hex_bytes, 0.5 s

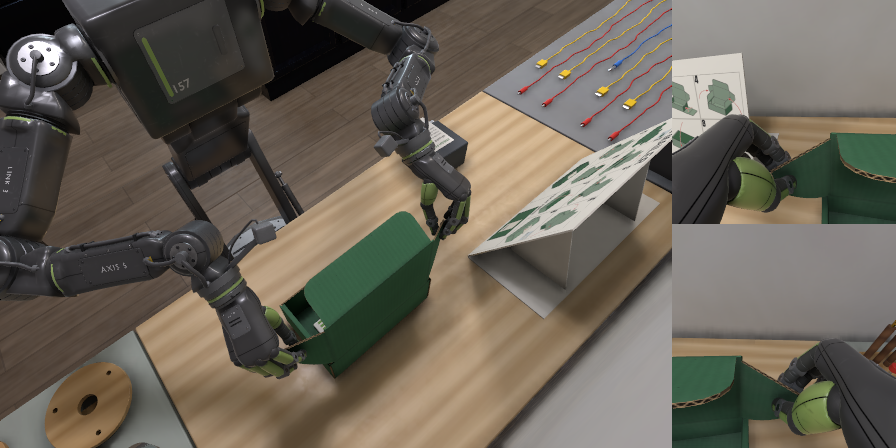R -127 626 218, 42 90 4, 22 -6 -97, 0, tips 14 42 123, 21 55 124, 4 56 125, -12 52 121, -27 54 109. L 122 624 424, -11 90 -43, -92 7 38, 0, tips 14 -41 123, 20 -54 125, 4 -54 126, -13 -48 122, -27 -50 109. Base. Camera 807, -8 81 58, 99 10 0

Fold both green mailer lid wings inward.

89D6C583A7867DD922FFF8037F480A8097E37F98008008008008008008008008008A49418318577E96F2FFF7FD8108028088117F7800800800800800800800800800800800800
